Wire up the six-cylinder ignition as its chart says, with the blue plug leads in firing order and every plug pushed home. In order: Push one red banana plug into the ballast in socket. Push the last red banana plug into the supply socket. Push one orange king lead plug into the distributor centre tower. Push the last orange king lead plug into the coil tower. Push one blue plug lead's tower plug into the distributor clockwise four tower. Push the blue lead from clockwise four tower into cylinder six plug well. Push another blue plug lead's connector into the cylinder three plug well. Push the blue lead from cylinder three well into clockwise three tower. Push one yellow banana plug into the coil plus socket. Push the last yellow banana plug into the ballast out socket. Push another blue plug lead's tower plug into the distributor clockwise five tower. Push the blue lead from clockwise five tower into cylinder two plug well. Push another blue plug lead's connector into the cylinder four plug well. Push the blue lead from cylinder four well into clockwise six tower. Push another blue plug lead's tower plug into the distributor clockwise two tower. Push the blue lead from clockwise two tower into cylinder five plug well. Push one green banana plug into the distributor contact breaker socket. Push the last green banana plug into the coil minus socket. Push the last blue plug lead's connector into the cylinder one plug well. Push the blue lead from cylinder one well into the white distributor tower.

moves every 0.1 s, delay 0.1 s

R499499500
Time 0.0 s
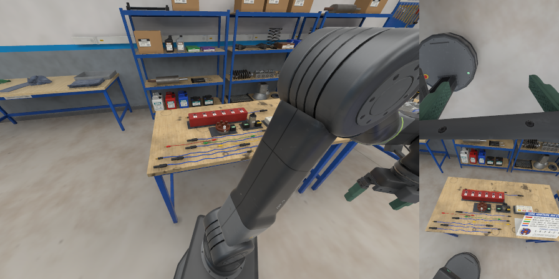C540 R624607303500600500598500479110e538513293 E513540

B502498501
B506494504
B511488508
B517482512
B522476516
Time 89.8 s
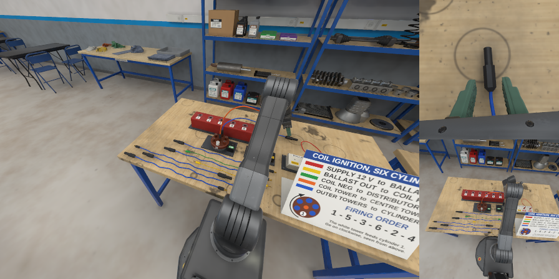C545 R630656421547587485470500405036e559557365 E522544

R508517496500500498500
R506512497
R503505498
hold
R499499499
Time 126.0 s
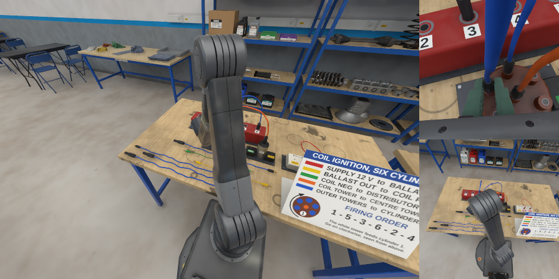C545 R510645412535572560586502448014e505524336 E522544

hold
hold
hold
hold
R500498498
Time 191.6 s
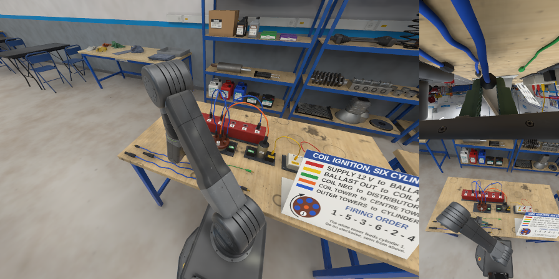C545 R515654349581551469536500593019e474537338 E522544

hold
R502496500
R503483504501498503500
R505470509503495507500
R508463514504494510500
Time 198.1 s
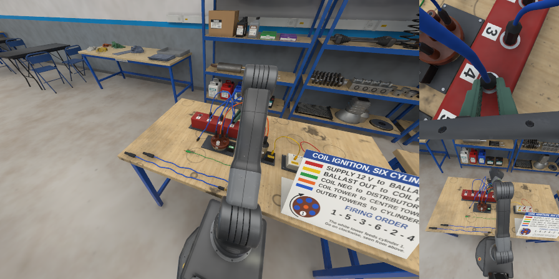C545 R539638436448585492484500599019e539546363 E522544

hold
hold
hold
hold
R500504499
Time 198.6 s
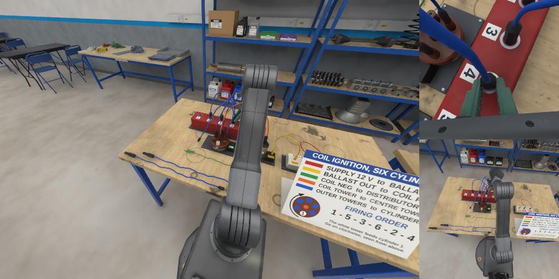C545 R539638436448585492484500599019e539546363 E522544

R500500499500500500514
R500499499500500500508
hold
hold
R501496499
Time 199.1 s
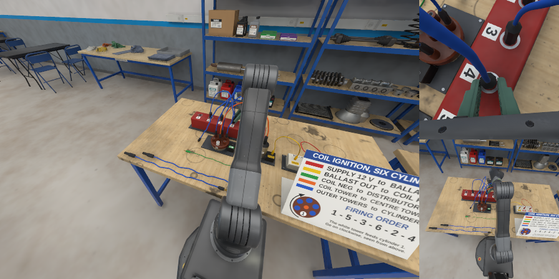C545 R539638435448585492484500599032e539545362 E522544

R507485499
R512472500
R512461498500500498500
R509455496500500495500
R502451493500499494500
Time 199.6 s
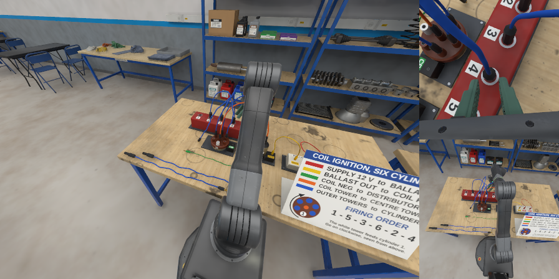C545 R543625435450586492484500599027e539540357 E522544

R494451492500499493500
R487452491500499493500
R482454490501498493500
R478457489501498493500
R475459489501498493500
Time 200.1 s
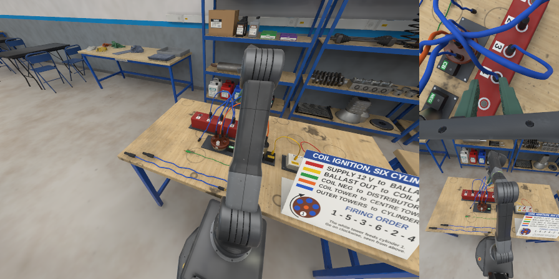C545 R538599431462592492482501598027e531530346 E522544

R470463489502498493500
R466466490502497493500
R462470489502497492500
R460475490502497492500
R457481490501497491500
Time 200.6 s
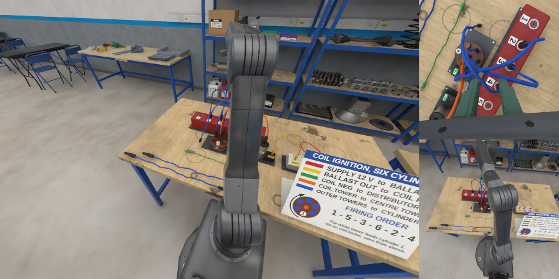C545 R520580425477597494478500598027e519522335 E522544

R455488490501498491503
R454496491500498491500
R455504491499497490500
R456514492499496490500
R458521491499497490500
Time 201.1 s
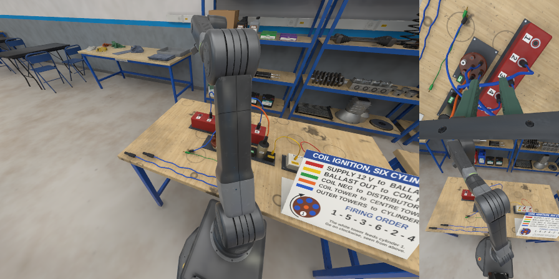C545 R495578421495600494473505596030e507522332 E522544

R464528492498497490500
R469534493498497490500
R474539493497497490500
R478542493498497491500
R483545493498498492500
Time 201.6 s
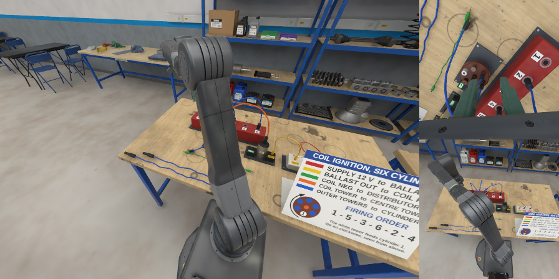C545 R477596417515598490469514594030e494527335 E522544

R488546493498498492500
R494548494499498492500
R497549495500499493500
R501547495500499494500
R504543495500499495500
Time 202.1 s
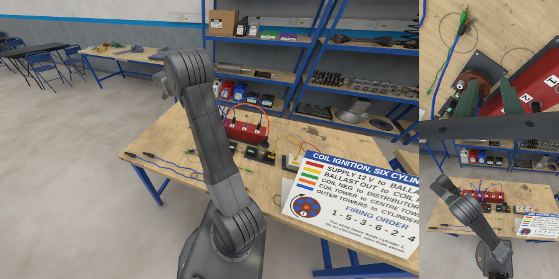C545 R473623414530595489469521593030e486534341 E522544

R506537496
R505530497500500499500
R504517498
hold
hold
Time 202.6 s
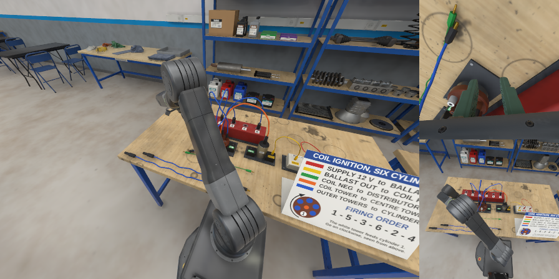C545 R475639413534593488470522593030e483538345 E522544

hold
hold
hold
R499504494501504501500
R499509488502509503500
R499514482503513504500
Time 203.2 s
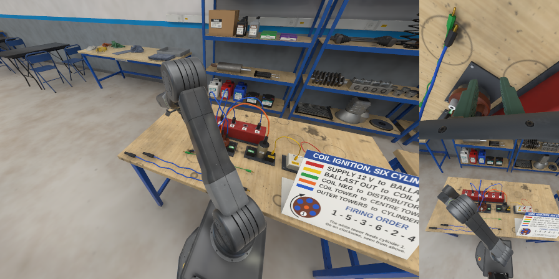C545 R474641411531594488475521595030e484537344 E522544

R499517477504515505500
R498518474505515506500
R499518473506515507500
R500520473506516506500
R500520474506516506500
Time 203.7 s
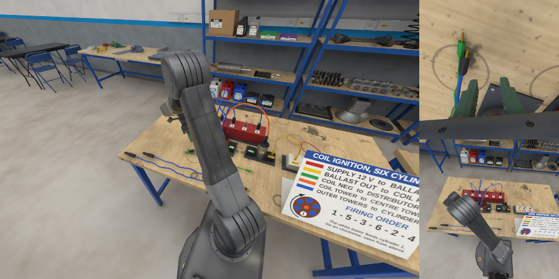C545 R474651398517598490502510599030e486532339 E522544

R499520477506514506500
R498519480505513505500
R498516485505512504500
R499512490504510503500
R500507494503508502500
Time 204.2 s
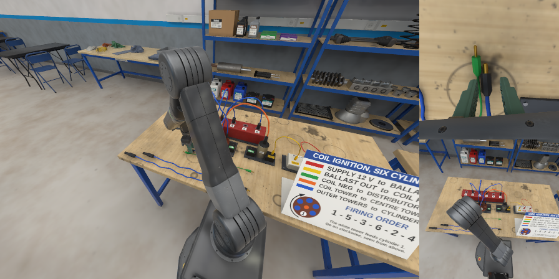C545 R473661389507600496526502597030e486530336 E522544

R501503497503506502500
R501500499
hold
hold
R500499500499496497500
